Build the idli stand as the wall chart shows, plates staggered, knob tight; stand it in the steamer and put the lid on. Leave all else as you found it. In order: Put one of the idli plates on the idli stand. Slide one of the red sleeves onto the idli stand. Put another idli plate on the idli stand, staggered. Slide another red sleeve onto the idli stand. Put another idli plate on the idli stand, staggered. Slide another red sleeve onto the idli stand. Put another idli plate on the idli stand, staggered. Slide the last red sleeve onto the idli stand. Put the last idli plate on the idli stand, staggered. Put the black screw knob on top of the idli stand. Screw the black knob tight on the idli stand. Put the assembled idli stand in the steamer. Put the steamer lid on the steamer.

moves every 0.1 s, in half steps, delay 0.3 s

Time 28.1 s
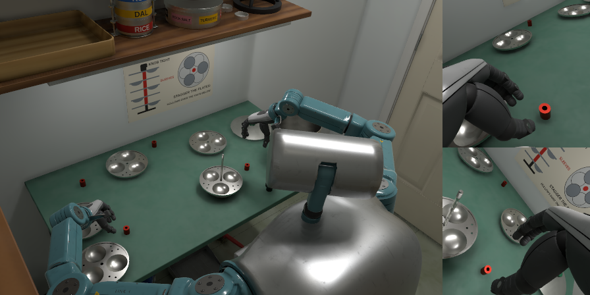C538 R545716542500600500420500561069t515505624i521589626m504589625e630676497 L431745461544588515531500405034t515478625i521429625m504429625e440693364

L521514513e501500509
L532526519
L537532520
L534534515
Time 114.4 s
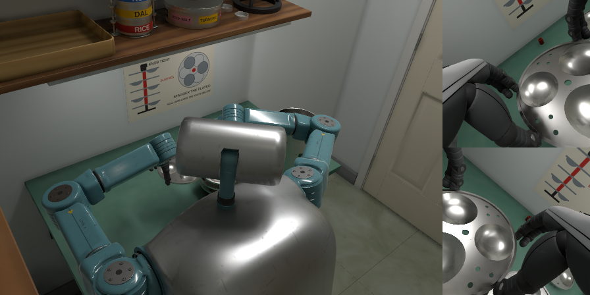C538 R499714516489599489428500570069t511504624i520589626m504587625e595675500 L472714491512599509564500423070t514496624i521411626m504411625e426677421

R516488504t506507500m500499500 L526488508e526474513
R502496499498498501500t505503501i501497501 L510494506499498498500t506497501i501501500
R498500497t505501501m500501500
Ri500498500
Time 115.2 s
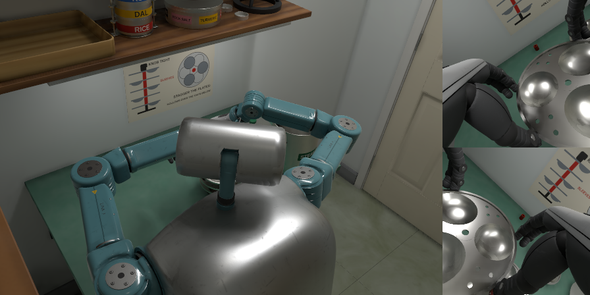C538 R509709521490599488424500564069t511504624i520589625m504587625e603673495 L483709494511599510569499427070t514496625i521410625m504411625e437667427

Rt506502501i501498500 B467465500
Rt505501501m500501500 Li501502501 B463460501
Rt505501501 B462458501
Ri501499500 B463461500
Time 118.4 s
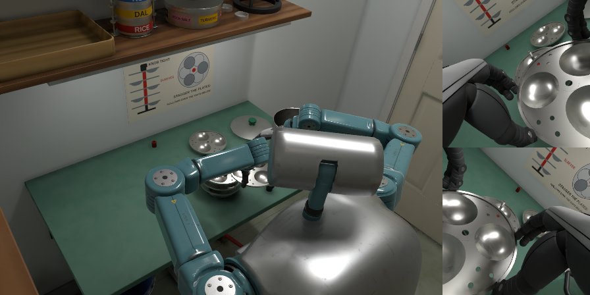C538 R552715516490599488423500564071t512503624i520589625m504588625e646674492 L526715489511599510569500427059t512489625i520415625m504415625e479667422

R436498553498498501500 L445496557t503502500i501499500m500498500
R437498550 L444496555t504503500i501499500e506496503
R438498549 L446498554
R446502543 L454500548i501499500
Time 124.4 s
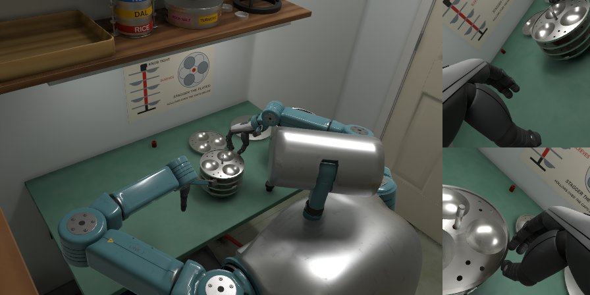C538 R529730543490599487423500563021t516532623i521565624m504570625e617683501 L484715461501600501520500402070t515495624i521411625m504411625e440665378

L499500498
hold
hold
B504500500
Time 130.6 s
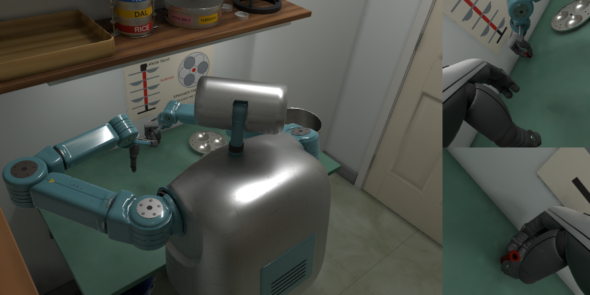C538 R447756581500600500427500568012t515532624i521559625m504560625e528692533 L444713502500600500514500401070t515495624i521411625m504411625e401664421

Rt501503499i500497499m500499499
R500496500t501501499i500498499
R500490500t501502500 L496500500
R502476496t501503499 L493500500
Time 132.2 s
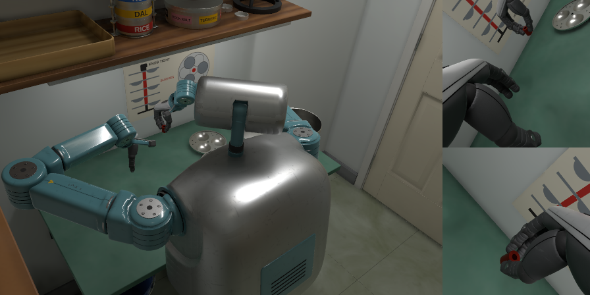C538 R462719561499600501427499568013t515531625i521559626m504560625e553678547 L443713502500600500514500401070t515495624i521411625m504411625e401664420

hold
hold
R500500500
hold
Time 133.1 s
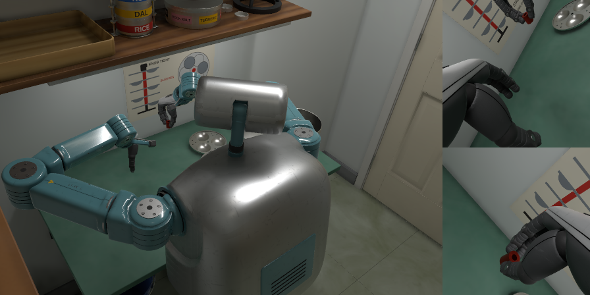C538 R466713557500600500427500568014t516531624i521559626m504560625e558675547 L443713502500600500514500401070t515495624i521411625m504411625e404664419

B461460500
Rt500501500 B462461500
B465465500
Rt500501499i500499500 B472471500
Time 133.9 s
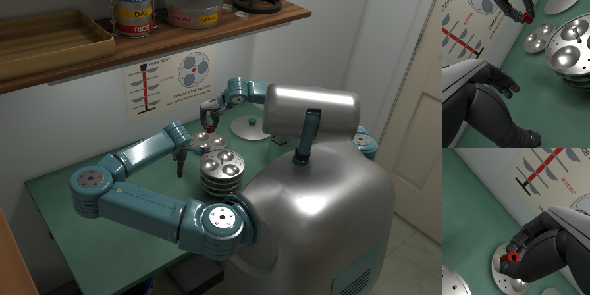C538 R507712552500600500427500568014t516530625i521559626m504560625e598675543 L484713497500600500514500401070t515495624i521411625m504411625e443664415

hold
Rt500502499
Rt500505499i500498499m500499500
hold
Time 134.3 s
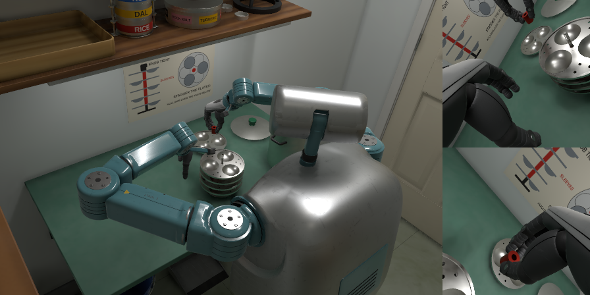C538 R507713552500600500427500568014t516530624i521559626m504560625e598675543 L485713497500600500514500401070t515495624i521411625m504411625e443664415

hold
Ri499497499
Rt500504499
hold
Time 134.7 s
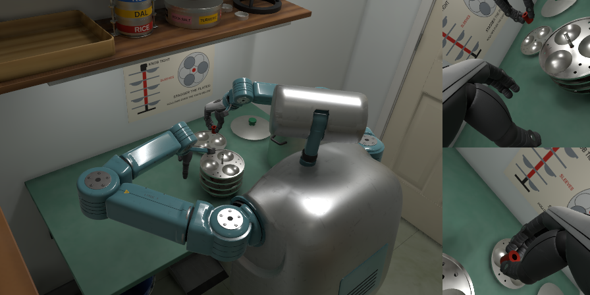C538 R507713552500600500427500568013t516532624i522559626m504560625e598675543 L485713497500600500514500401070t515495624i521411625m504411625e443664415

R501500495i500498499
R507500480 L502500499
R514500460 L504500500
R522500434
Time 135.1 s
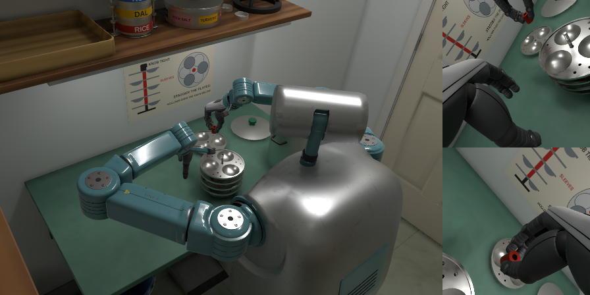C538 R508713552500600500427500568013t516532624i521559625m504560625e598675543 L485713497500600500514500401070t515495624i521411625m504411625e443664415

R526500418i500497499 L503500501
R530500411t500505499i500496499 L502500499
R527500420m500498499e497496499
R519498441t501507498
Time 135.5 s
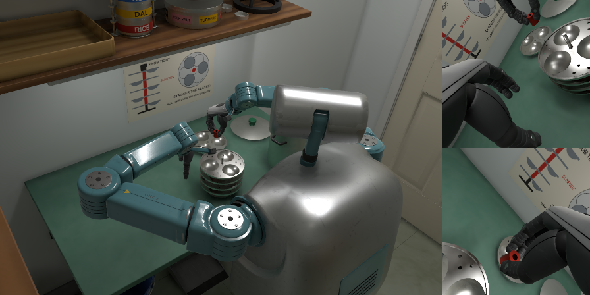C538 R511713541500600500427499568013t516532624i521559625m504560625e600676543 L486713497500600500514500401070t515495624i521411625m504411625e444664415

R511498463t501505499
R504500484t500503500i500498500m500499500
R501500495
Rt500503499
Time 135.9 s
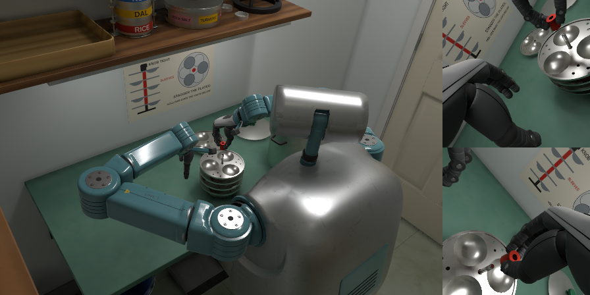C538 R516712526500600501427499568012t516532624i521559625m504560625e599675543 L486713497500600500514500401070t515495624i521411625m504411625e444664415

R500500500
R498502501t500502499i499499499
R497504499498500501500t500501500
R498506497497500502500
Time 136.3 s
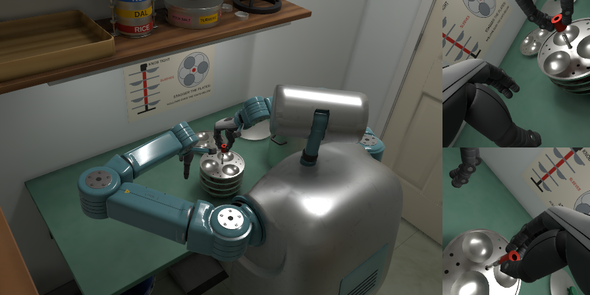C538 R517712525500600500427500568013t516532624i522559626m504561625e599675543 L486713497500600500514500401070t515495624i521411625m504411625e444664415

R498508497i500499500
R499510498499500503500
R500510500
R500512500500500500500t500501500
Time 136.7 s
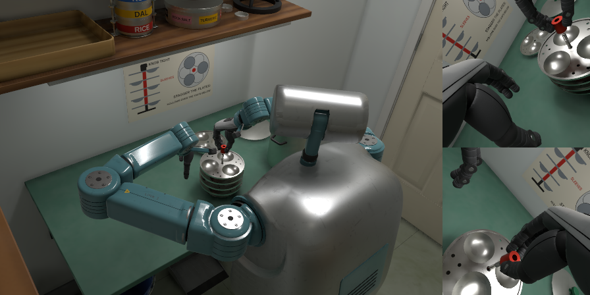C538 R516713524499600499427500568014t515531625i521559625m504560625e599676542 L486713497500600500514500401070t515495624i521411625m504411625e444664415

R500512500
R500510500
R500508500
hold
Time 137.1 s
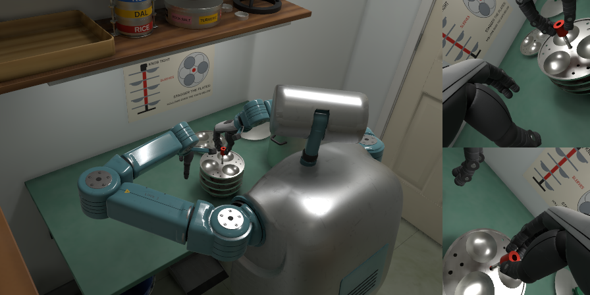C538 R516716524498600499427500568014t515531625i521559626m504560625e600678542 L486713497500600500514500401070t515495624i521411625m504411625e444664415

R500502500
hold
hold
R500514500
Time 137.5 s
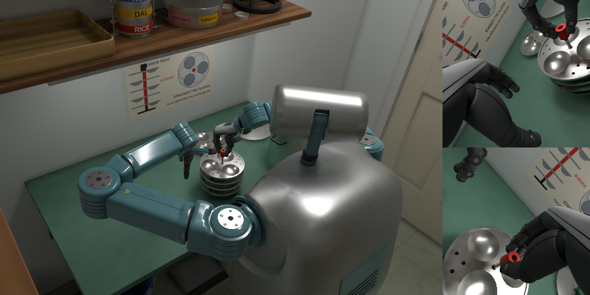C538 R516717524498600499427500568014t515530625i521559626m504560625e600679542 L486713497500600500514500401070t515495624i521411625m504411625e444664415

R500528500
R500536500
R500536500
R500526500
R500514500m501500500
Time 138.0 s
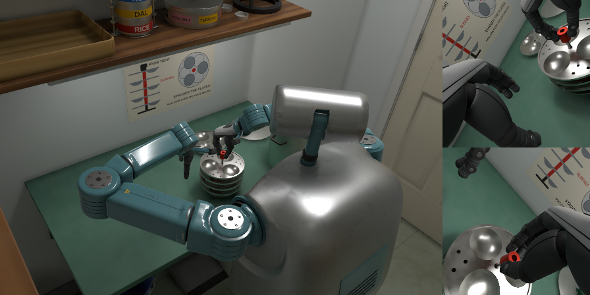C538 R516721524499600499427500568014t515530625i521559626m504560625e600681542 L486713497500600500514500401070t515495624i521411625m504411625e444664415

R500506500t500501500m501500500
Rt500499500i500501500m500501500
Rt500498500i500502500m499501500
Rt500497500i500503500m499502500
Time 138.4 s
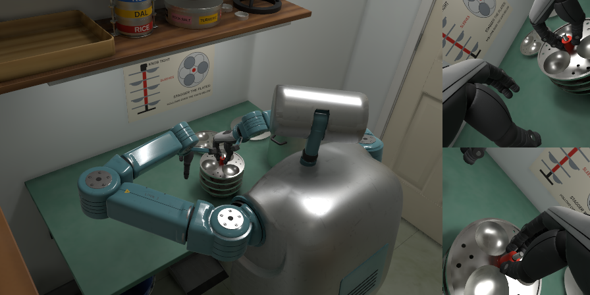C538 R516726524498600499427500568014t515530625i521559626m504560625e601684542 L486713497500600500514500401070t515495624i521411625m504411625e444664415

Rt500497500i500503500m500503500
Rt500496500i500507500m500506500
hold
Rt500499500m500504500
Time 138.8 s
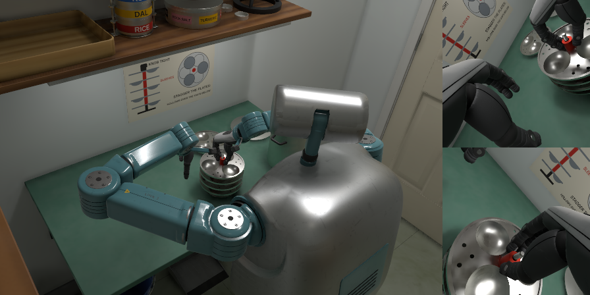C538 R516726524498600499427500568018t515528625i521561626m504562625e601684542 L486713497500600500514500401070t515495624i521411625m504411625e444664415

hold
R501498502t500500499i500501500m500502500
R506496506t500494500i500507500m500507500
R512492514t500488500i500512500m500512500
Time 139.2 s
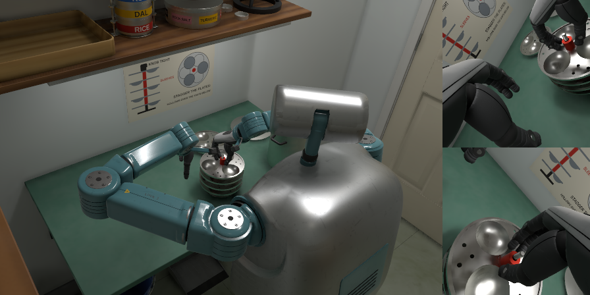C538 R516726524498600499427500568027t515525625i521568626m504568625e601684542 L486713497500600500514500401070t515495624i521411625m504411625e444664415

R522486522t500483500i500516500m500516500e529484506
R526482529t500483500i500516500m500516500
R524482525
R517488518
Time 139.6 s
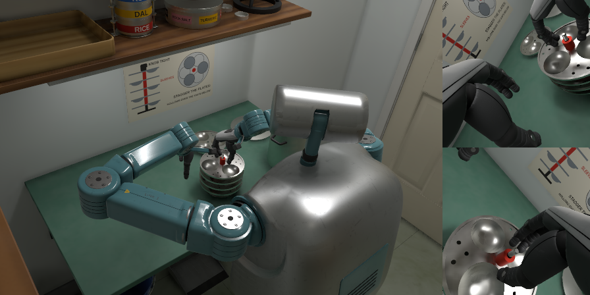C538 R519724527498600499427500568048t515516625i521579626m504579625e604682542 L486713497500600500514500401070t515495624i521411625m504411625e444664415

R508494509
hold
hold
R500500500
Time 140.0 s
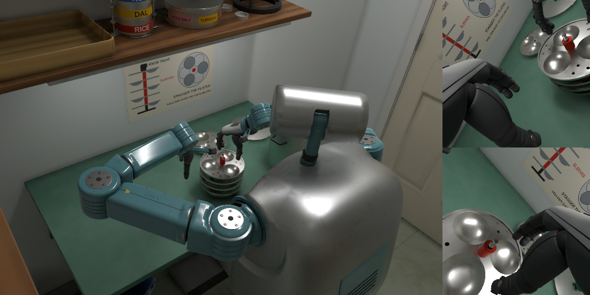C538 R523722531498600499427500568070t515504625i521589626m504589625e609680543 L486713497500600500514500401070t515495624i521411625m504411625e444664415

R501500502 L499502503
R502500515500504500500 L490508510502496499500
R506502534500510500500 L477518525501488497500
R509502560500518500500 L459532542501480495500
R512502581500524500500 L447542556503474494500
R513504594502526499500 L437548564505472493500
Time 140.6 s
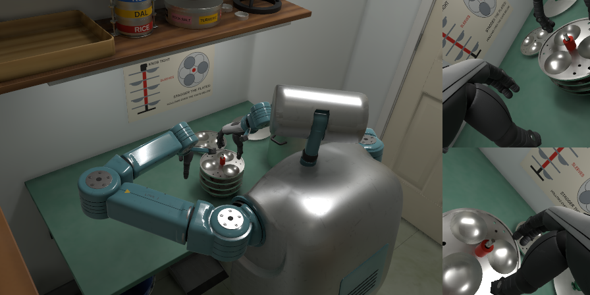C538 R523722533498600499428500570070t515504625i521589626m504590625e611680543 L484714499501600500517500401070t515495624i521411625m504411625e444666416

R514506596502528499500 L435550567505470493500e513528534
R514512596500528500500e503494501 L435550567505468493500e516526539
R514520593500528500500 L438550568505468493500e520528544
R513534587502528499500 L438548565505470493500
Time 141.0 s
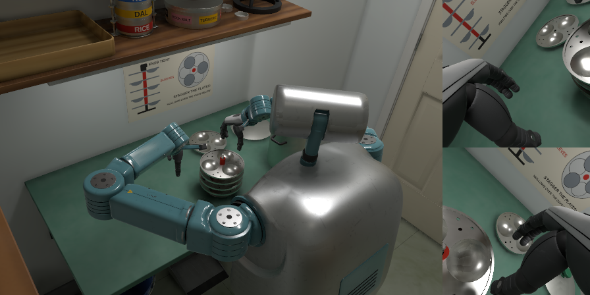C538 R525722551499600499441500581070t515504625i521589626m504590625e613680543 L473723511506600503535501406070t515495624i521411625m504411625e446672422

R511548584502528499500 L441546562505472493500
R512554581502528499500 L454536548504478495500
R511556579502528499500 L469524534503486498500
R512554576502528499500 L485510518502492499500
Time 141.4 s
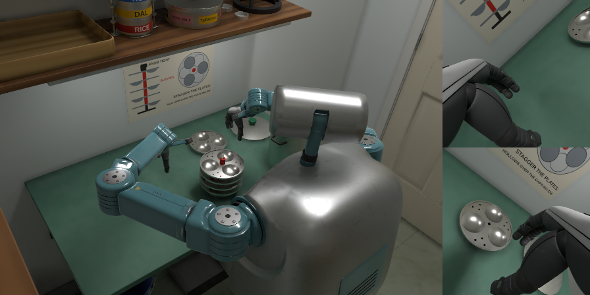C538 R528728571499600499460500592070t515504625i521589626m504590625e612682543 L460734526511599507555500417070t515495624i521411625m504411625e451679432

R509550571500526500500
R507538556500520500500
R505524536503512501500
R503512517503506501500
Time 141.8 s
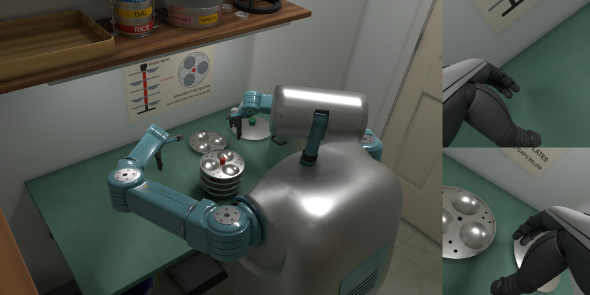C538 R531740588500600499480501598070t515504625i521589626m504590625e605686542 L454739532513599509563499422070t515495624i521411625m504411625e454681436

hold
hold
hold
B502504500
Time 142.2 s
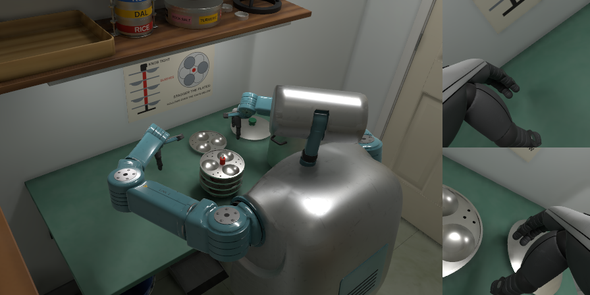C538 R532745595500600500488500599070t515504625i521589626m504590625e602688541 L454738532512599510563500422070t515495624i521411625m504411625e454681436

B507514500
B513528500
B518540500
L495502499 B522546500
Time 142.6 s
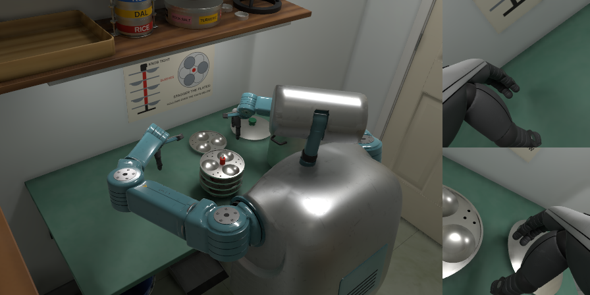C538 R530745594500600500488500599070t515504625i521589626m504590625e600688541 L452738531512599510563500422070t515495624i521411625m504411625e451681435

B522546500
B519541500
B514530500
B508516500
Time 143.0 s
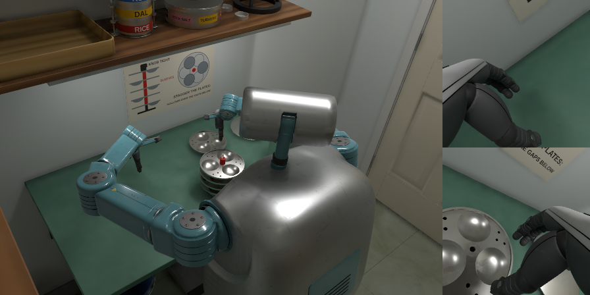C538 R508745589500600500488500599070t515504625i521589626m504590625e579688536 L430739527512599510563500422070t515495624i521411625m504411625e430681431

hold
hold
hold
hold
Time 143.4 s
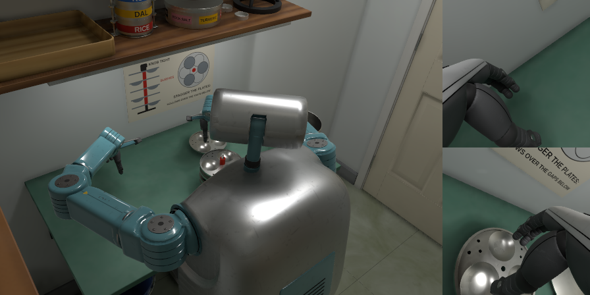C538 R499745587500600500488500599070t515504625i521589626m504590625e569688534 L421739525513599510563500422070t515495624i521411625m504411625e421681428

hold
hold
R500500500
hold
